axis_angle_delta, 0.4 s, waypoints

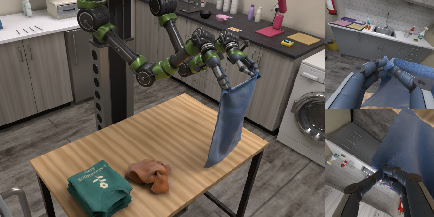R 785 -57 1267, 71 0 -70, -45 76 -46, 0, tips 0 -2 144, 12 14 145, -12 10 148. L 780 156 1259, 93 3 -38, 8 -99 11, 0, tips 0 24 143, 12 7 143, -12 10 140. Base. Camera 1392 -951 1851, -61 57 -56, 66 75 5

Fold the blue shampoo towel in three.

right position: 0.0 0.0 0.0; thumb: 0.0 1.4 -0.7; index: 0.0 -0.7 -0.3; middle: 0.0 -1.6 -0.7
left position: 0.0 0.0 0.0; thumb: 0.0 -2.6 -1.1; index: 0.0 1.5 -1.1; middle: 0.0 1.2 -0.8
base: 0.0 0.0 0.0
